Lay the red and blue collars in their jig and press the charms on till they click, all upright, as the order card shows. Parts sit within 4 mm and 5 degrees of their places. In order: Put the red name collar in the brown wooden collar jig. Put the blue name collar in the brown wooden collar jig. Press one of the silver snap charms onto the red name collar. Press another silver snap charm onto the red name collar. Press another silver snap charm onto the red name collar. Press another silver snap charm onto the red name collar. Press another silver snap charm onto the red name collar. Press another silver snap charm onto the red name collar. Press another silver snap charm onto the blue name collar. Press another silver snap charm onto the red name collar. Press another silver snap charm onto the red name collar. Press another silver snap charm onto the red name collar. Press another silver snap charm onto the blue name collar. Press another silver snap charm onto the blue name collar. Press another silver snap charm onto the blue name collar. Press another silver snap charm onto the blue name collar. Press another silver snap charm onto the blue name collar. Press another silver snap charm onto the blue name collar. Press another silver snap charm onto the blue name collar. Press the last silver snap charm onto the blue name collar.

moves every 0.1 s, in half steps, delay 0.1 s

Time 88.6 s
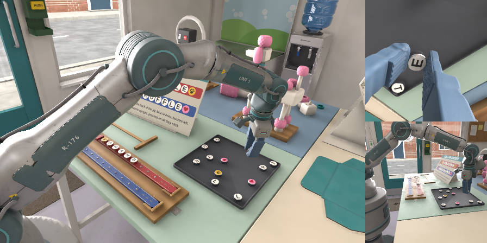C530 R559625422499598517488483598022e481528362

R382498452498426501500
R380498452498422501500
R380500452498418501500
R380500452498414501500
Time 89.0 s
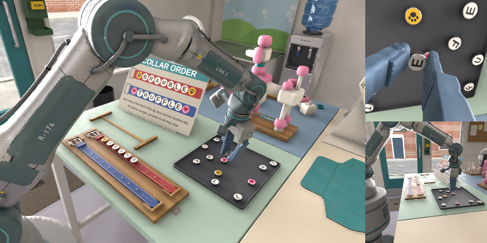C530 R535625411491599514439483577022e468515356

R380500452497414503500
R380498452497414503500
R380498452498414501500
R380498452498414501500
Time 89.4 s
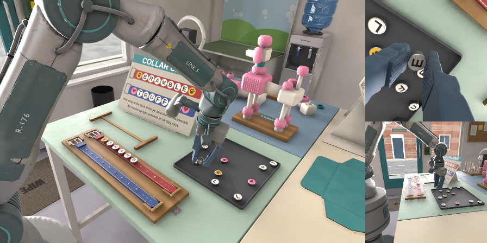C530 R511625402484599505405484526022e455505351

R380498452498416501500
R380498452498420501500
R380498452498424501500
R384500455498428501500
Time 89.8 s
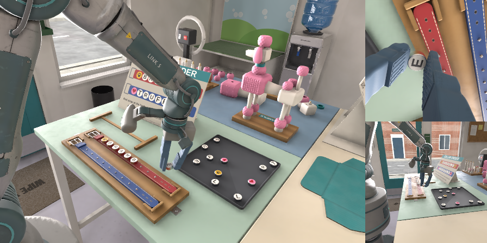C530 R486625391485599495407484468022e439498345

R389502456498434501500
R414512465499446502500
R450526478499460504500
R481528493499476504500
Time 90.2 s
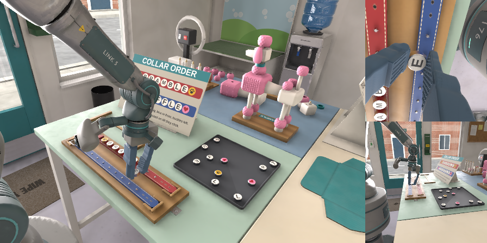C530 R466627383489599489429484431022e430496340

R496516499499490502500
hold
R499496498501500498500
hold
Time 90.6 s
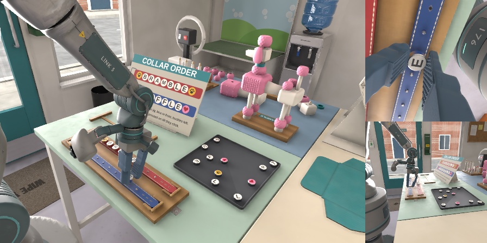C530 R465630383488598487435483426022e431496342

R498498499
R496504499498500501500
R495512497497498505500
R495516497497498505500
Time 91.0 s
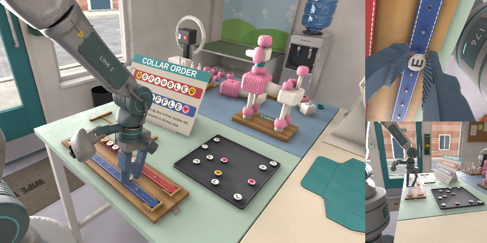C530 R464631383488598486435482426022e432496343

R497516497
R498514499
R498516499
R498518499
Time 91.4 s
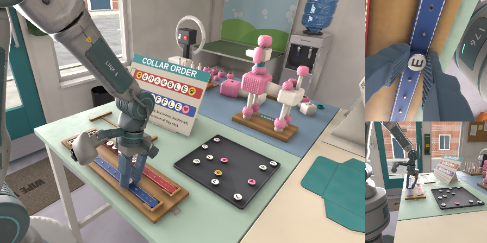C530 R464633383486598485436480426022e434497345

hold
R499512498
R499504498
R499500498
R499496498
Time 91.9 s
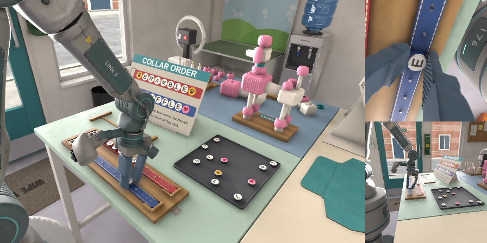C530 R464634383486598485436480426022e434497345

R499494498
hold
hold
hold
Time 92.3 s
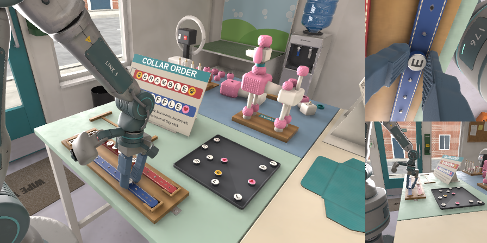C530 R464633383486598485436480426022e434497345

hold
hold
R501496498
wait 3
R499500498502500501500
R499502498502500499510
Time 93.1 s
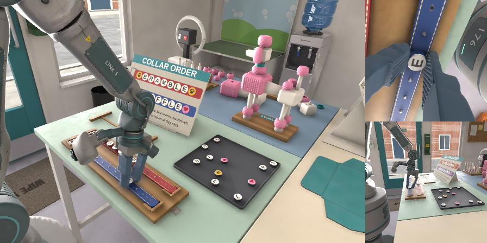C530 R464633383486598485436480426022e434497345

R500502500502500499506
hold
hold
R499498498
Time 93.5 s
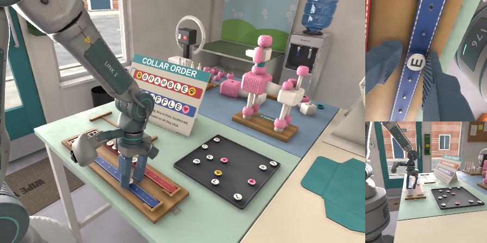C530 R464634383487598486436481426029e434497345

hold
R499494498
R499476498501502498500
R505456497499504498500
